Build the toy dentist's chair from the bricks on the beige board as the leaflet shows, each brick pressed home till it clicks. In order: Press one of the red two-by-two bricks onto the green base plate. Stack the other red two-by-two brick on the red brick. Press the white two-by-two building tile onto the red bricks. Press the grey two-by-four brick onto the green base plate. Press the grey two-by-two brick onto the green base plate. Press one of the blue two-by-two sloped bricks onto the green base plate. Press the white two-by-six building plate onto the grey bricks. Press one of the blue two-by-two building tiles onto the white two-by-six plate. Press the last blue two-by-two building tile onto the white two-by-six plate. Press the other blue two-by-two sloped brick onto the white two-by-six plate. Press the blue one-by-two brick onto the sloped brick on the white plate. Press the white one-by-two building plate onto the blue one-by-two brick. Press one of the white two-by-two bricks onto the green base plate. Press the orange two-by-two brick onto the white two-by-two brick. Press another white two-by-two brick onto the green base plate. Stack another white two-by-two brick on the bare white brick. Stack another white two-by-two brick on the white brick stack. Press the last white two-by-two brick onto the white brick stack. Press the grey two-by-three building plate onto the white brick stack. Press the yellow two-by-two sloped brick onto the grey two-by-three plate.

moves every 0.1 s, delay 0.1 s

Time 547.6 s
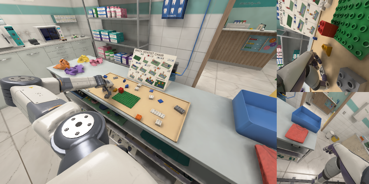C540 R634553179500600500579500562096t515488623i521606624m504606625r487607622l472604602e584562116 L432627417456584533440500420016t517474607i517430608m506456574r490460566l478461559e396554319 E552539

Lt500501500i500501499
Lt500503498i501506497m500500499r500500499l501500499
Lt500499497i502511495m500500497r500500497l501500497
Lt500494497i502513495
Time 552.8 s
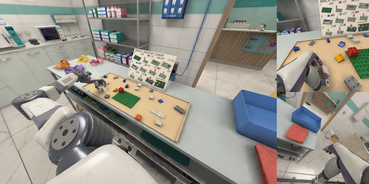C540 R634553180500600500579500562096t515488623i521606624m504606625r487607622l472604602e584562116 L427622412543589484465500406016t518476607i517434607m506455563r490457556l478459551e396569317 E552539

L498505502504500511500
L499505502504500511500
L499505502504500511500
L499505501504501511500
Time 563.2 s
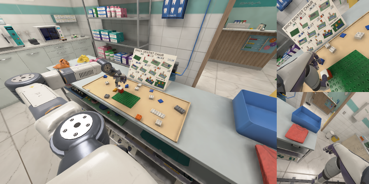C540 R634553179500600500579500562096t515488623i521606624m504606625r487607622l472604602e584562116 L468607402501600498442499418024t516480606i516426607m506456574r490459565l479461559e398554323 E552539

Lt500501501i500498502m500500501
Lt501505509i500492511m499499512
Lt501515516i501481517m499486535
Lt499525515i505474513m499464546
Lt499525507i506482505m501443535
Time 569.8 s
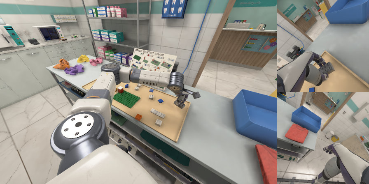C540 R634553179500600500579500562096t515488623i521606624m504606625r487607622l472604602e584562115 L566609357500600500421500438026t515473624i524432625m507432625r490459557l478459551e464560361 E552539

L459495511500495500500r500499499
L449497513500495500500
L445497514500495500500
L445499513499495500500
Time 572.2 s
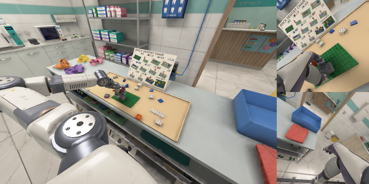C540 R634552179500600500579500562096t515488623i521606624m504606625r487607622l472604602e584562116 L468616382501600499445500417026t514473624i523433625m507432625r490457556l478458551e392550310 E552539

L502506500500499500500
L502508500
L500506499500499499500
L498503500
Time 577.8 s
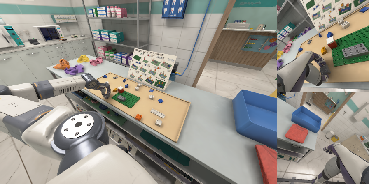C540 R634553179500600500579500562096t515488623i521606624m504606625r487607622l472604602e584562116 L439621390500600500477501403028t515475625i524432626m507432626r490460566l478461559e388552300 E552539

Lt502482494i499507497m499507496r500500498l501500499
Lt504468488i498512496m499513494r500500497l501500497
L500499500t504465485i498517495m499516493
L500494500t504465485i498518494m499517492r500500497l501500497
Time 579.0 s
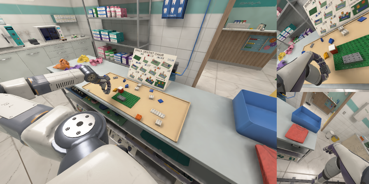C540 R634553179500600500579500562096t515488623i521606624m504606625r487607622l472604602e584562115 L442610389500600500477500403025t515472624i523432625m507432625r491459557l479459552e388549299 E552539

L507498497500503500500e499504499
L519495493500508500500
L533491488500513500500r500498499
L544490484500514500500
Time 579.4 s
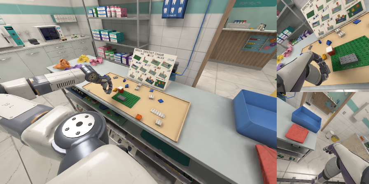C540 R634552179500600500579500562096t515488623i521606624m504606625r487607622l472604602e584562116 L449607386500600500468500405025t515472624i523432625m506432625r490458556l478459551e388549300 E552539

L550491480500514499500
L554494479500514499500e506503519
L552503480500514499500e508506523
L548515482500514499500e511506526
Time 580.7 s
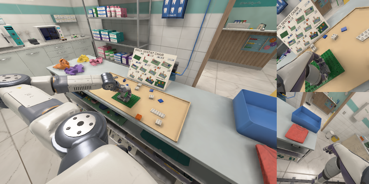C540 R634552179500600500579500562096t515488623i521606624m504606625r487607622l472604602e584562116 L479616375501600500441500419025t514472624i523432625m506432625r490457556l478459551e394550314 E552539

L499508502
L500508502
L500505502501499500500
L499502502501501499500
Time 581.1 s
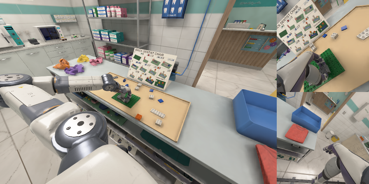C540 R634552179500600500579500562096t515488623i521606624m504606625r487607622l472604602e584562116 L479619376501600500441501419025t514472624i523432625m506432625r490457556l478459551e394550315 E552539

L498502501500503499500
L497502501500501500500
L498502499500497501500
L498502498500498500500
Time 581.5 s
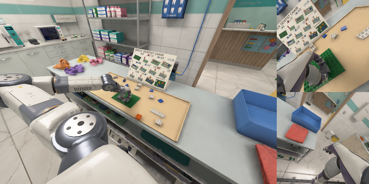C540 R634552179500600500579500562096t515488623i521606624m504606625r487607622l472604602e584562116 L478619376502600501441502419025t515472624i523432625m506432625r490457556l478459551e394550315 E552539

L499502498500502500500
L500502499
L501502500499500500500
hold
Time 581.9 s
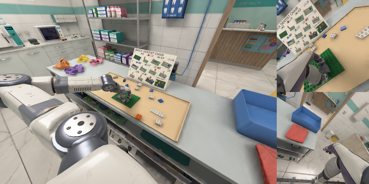C540 R634552179500600500579500562096t515488623i521606624m504606625r487607622l472604602e584562116 L479619375502600500440501420025t515472624i523432625m506432625r490457556l478459551e394550315 E552539

L499503501
L499509500
L498514500t502466486m500518493
L499514500
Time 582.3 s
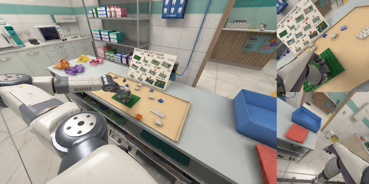C540 R634552180500600500579500562096t515488623i521606624m504606625r487607622l472604602e584562116 L478620376503600501440502420025t514472624i523432625m506432625r490457556l478459551e394550316 E552539

Lt505465485m499517493
L498511500499500501500
hold
L498511500t505464484i499519494m500518493
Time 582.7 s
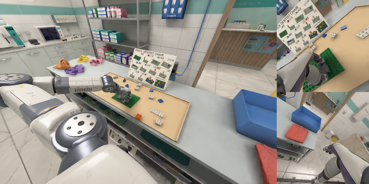C539 R634553180500600500579500562096t515488623i521606624m504606625r487607622l472604602e584562116 L478620376502600501440502420025t515472624i523432625m506432625r490457556l478459551e394550316 E552539

L498509500t502481494i499510498m500509497e501504501
L498505500t499500500i499500500m500501500e499504499
L499502500t500502500i499498500m499498500
L498501500t500504500i500496500m500496500
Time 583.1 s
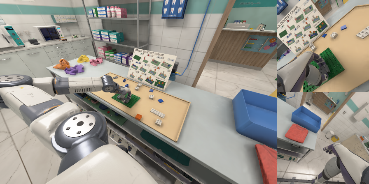C540 R634553180500600500579500562096t515488623i521606624m504606625r487607622l472604602e584562116 L478621375502600500440501420029t515474624i523430625m506431625r490457556l478459551e393551315 E552539

Lt500509500i500493500m500493500r500501502l500501502
Lt500509500i501492500m500493500r500503503l500501504
L501497500t500506500i501493500m500498500r500501505l500501503
L501492500t500501500i501499500r500501503l501501505
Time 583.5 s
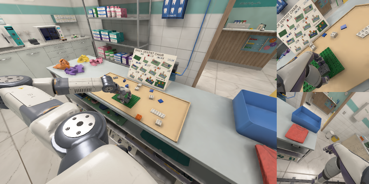C540 R634553179500600500579500562096t515488623i521606624m504606625r487607622l472604602e584562116 L478620375502600500440501420045t515483624i523422625m506424625r490459559l478460555e394551314 E552539

L499486502i500503500r500500502
L495480507t500499500r500500502l501501504
L494481508r500500502l500500502
L496490505r500500502
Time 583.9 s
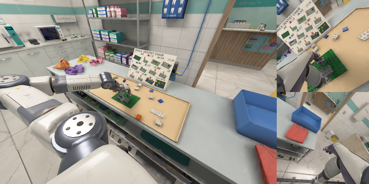C540 R634553180500600500579500562096t515488623i521606624m504606625r487607622l472604602e584562116 L477614377502600500440501420043t515482624i523424625m506425625r490459563l479461559e393550313 E552539

Lr500500502
Lr500500502
L500500500r500500502
hold
Lt500503501i499496501m500504498
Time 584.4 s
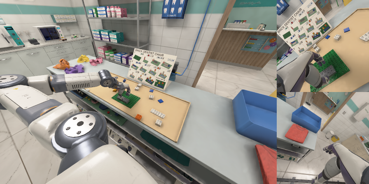C540 R634553179500600500579500562096t515488623i521606624m504606625r487607622l472604602e584562116 L476613377502600500440501420042t515482624i523424625m506425625r490459565l478461559e393550313 E552539

Lt500512502i497486502m499519487
Lt500522501i495480501m499526471
Lt500525498i494478498m501524457
Li495484496m501512469r500501501
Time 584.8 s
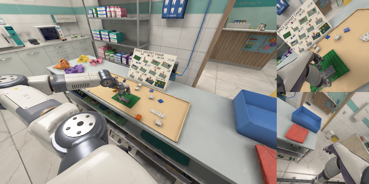C540 R634553179500600500579500562096t515488623i521606624m504606625r487607622l472604602e584562115 L476613377502600500440501420061t515504625i519403627m505453594r490459566l478461559e393550313 E552539

Li498491497
Li498497499m500501494
Li499499500m500500495
hold
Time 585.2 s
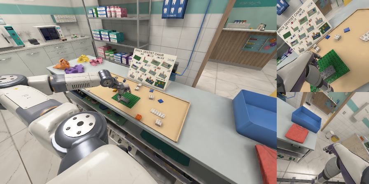C540 R634553179500600500579500562096t515488623i521606624m504606625r487607622l472604602e584562115 L476613377502600500440501420071t515512623i515394624m506457576r490460567l478461559e393550313 E552539

L499499502t501496501i500506502
L494494509503498503500t501489501i500512501
L488489518506495506500t500485501i500512501
L480488530507494508500t500488500i500511499e504501506
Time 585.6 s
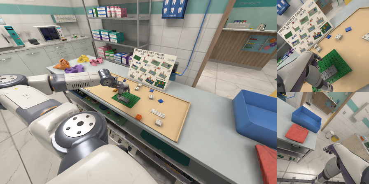C540 R634553179500600500579500562096t515488623i521606624m504606625r487607622l472604602e584562115 L474611381498600504443502418054t515501625i515407626m506457574r490460567l478461559e393550313 E552539

L474490539507494509500t500489500i500511500e505502509
L471493543507494509500t500488500i500512500e505503510
L470494544507494509500t500494500i500505500r500500499
L469497545507494509500t501483498i501515498m500500498r500500498l501500498
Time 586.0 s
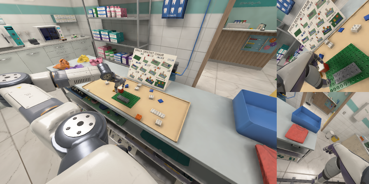C540 R634553180500600500579500562096t515488623i521606624m504606625r487607622l472604602e584562115 L463608397486598512450503414035t515488625i515420625m506457574r490460566l478461559e395550317 E552539

L470498545507494509500t500498500i500503500m501500500r500499500l501500500
L471498544507494509500i500501500m500500501l500500501
L470499544507494510500t499504501i499496501m500500501r500500501
L470499544506494510500e512504518
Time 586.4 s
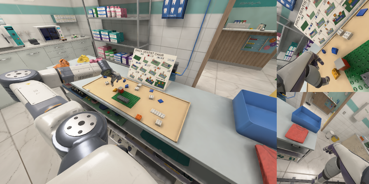C540 R634553179500600500579500562096t515488623i521606624m504606625r487607622l472604602e584562115 L450607416472594519456505410029t515484625i515424625m506457574r490460566l479461560e399550323 E552539

L470500545506494510500t500499500e514506520
L470501545506494509500e514507519
L470502545506494510500
L470502546506494510500
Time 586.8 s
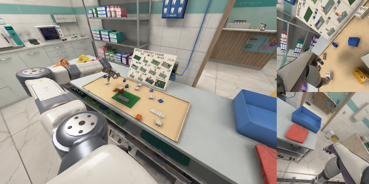C540 R634552180500600500579500562096t515488623i521606624m504606625r487607622l472604602e584562116 L437606434459588522463507407029t515484625i515423626m506457574r490460566l478461560e405552331 E552539

L470502546506494511500
L470503545506494510500
L471504545506495510500
L470506546505495510500
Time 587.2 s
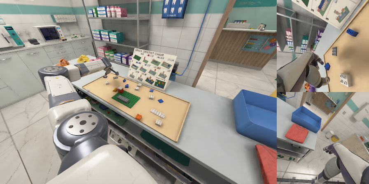C540 R634553179500600500579500562096t515488623i521606624m504606625r487607622l472604602e584562116 L423608454444579525471509405029t515484625i515423626m506457574r490460566l478461560e415555341 E552539

L471507545505495510500
L477509537503496507500
L483510527
L491506514
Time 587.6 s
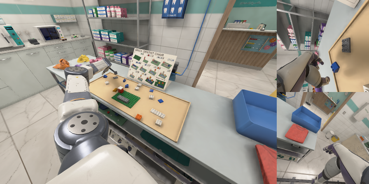C540 R634553179500600500579500562096t515488623i521606624m504606625r487607622l472604602e584562115 L415611466437574524475509404029t515484625i515423626m506457574r490460566l478461560e431561351 E552539

L496502505
hold
hold
hold
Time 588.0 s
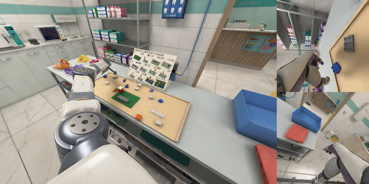C540 R634553180500600500579500562096t515488623i521606624m504606625r487607622l472604602e584562116 L414611468437574524474510404029t515484625i515423626m506457574r490460566l478461560e433562353 E552539

hold
L500511500501501500500
L499521499501502500500
L500526500
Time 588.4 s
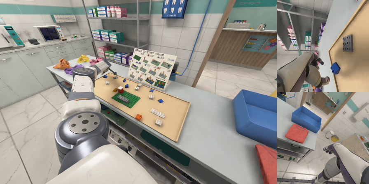C540 R634553180500600500579500562096t515488623i521606624m504606625r487607622l472604602e584562116 L414615468437574526473510404029t515484625i515423626m506457574r490460566l478461560e433563353 E552539

L500522501
L501516501
L500509499
L501505499
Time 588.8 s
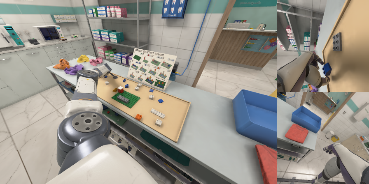C540 R634553179500600500579500562096t515488623i521606624m504606625r487607622l472604602e584562115 L414622468437574526473510404029t515484625i515423626m506457574r490460566l478461560e436566353 E552539

hold
hold
Lt500494500i500507500
Lt500488500i500513500
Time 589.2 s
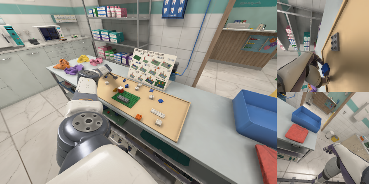C540 R634553179500600500579500562096t515488623i521606624m504606625r487607622l472604602e584562115 L414623468437574526473510404027t515482625i515424626m506457574r490460566l478461560e436566353 E552539

L499499500t500488500i500512500
Lt500496499i500505499
Lt501489497i502512496m500500498r500500498l501500498
Lt501481494i503520493m500500497r500500497
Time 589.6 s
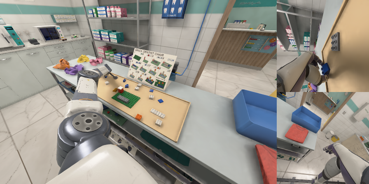C540 R634553179500600500579500562096t515488623i521606624m504606625r487607622l472604602e584562116 L414622468437574526473510404016t515476624i515433625m506457574r490460566l479461559e436566353 E552539

L500499500t502477493i503521493m500500497r500500497l501500497
L500495500t502476493i503521493m500500497r500500497
L500490499m500500497r500500497l500500498
L502482496m500500497r500500497l500500498
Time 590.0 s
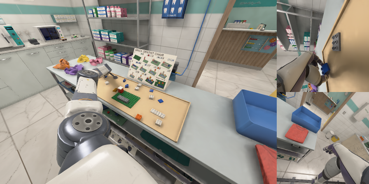C540 R634553179500600500579500562096t515488623i521606624m504606625r487607622l472604602e584562115 L414620468437574526473510404015t515475624i515434625m507456569r490460562l479461556e435565353 E552539

L504478493m500500497r500500497l500500498
L503483493
Lm500500497r500499497l500499498
hold
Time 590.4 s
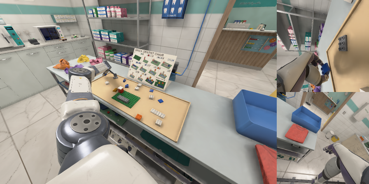C540 R634553180500600500579500562096t515488623i521606624m504606625r487607622l472604602e584562116 L415614466437574526473511404015t515475624i515434625m507456566r491460559l479460554e429561351 E552539

Lm500500497l500499498
Lm500499498r499499499l500499498
hold
L500499498
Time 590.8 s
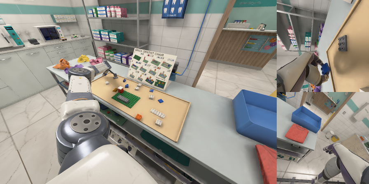C540 R634553179500600500579500562096t515488623i521606624m504606625r487607622l472604602e584562116 L415614466437574526473511404015t515475624i515434625m507455563r490459557l478459551e429561351 E552539

L505497490499504501500m500499499r500499499
L511495480499509501500
L517493468499511501500
L522493459499512500500
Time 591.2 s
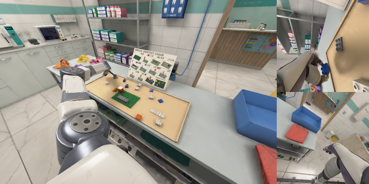C540 R634553179500600500579500562096t515488623i521606624m504606625r487607622l472604602e584562115 L419613459439573531464509407016t515475624i515434625m507455562r490458556l478459551e419557345 E552539

Re499500500 L525495455499512500500e463485469
L525498456499512500500
L525501457499511500500
L525505456499511501500
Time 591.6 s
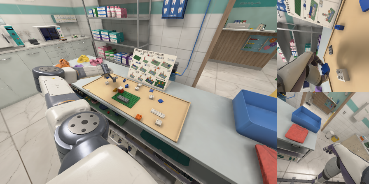C540 R634553179500600500579500562096t515488623i521606624m504606625r487607622l472604602e584562115 L429611442444573540449509414016t515475624i515434625m507455562r490458556l478459551e406551333 E552539

L524511457499511501500
L522517461499511501500
L516522473499508500500
L509523485
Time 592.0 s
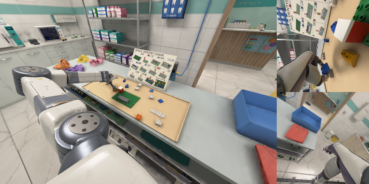C540 R634553180500600500579500562096t515488623i521606624m504606625r487607622l472604602e584562116 L438618427450572548437507423016t515475624i515434625m507455562r490458556l478459551e401549326 E552539

L504519494
L501513498e501506502
L500506500
hold
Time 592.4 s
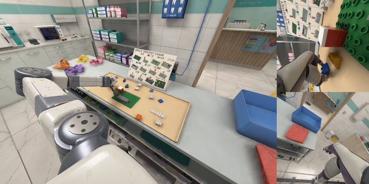C540 R634552179500600500579500562096t515488623i521606624m504606625r487607622l472604602e584562115 L438622426450572548437507423016t515475624i515434625m507455562r490458556l478459551e401550327 E552539

L500500500
hold
hold
Lt501488497i502511497
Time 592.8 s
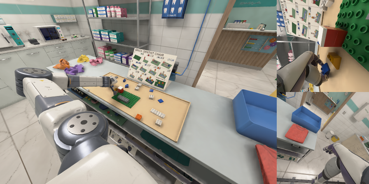C540 R634552179500600500579500562096t515488623i521606624m504606625r487607622l472604602e584562116 L438622426450572547437507423016t515475624i515434625m507455562r490458556l478459551e401550327 E552539

L500498500t501500500i500501500
L500493500t500502500i500498500
L500488500t500504500i500496500
L499486500t500508500i500491500m500501503r500501502l500501501
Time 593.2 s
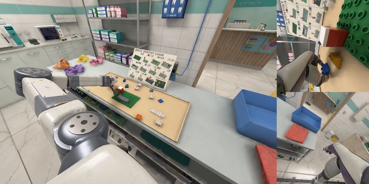C540 R634552179500600500579500562096t515488623i521606624m504606625r487607622l472604602e584562115 L439620426450572547437507423020t515478624i515431625m507455562r490458556l478459551e401550326 E552539

L499488500i500491500m500502507r500503503l501503503
L500493501t500504500i500495500m500502507r500501506l500502505
Lm500501507r500500504
Lm500500505r500501503l500500502
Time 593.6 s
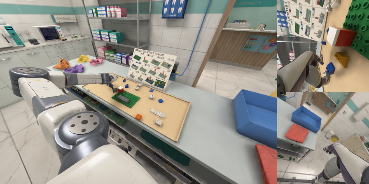C540 R634552179500600500579500562096t515488623i521606624m504606625r487607622l472604602e584562116 L438617426450572547437507423029t515484624i515423625m507457570r490460562l478461556e400549325 E552539

L500500500r500500502l501500502
Lr500500502
Li500498501m500500502
Lt500506501i502491502m499499512
Lt500516501i504481501m498490532r500500501
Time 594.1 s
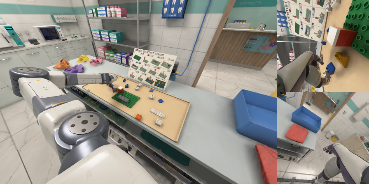C540 R634552179500600500579500562096t515488623i521606624m504606625r487607622l472604602e584562116 L438617426450572547437507423030t515484625i515421626m507457575r490460564l479461557e400549325 E552539

Lt500524499i506480499m499462546l500500501
Lt500521497i506484498m501441536r500500502l500500502
Li505489498m502456517
Lm501475502
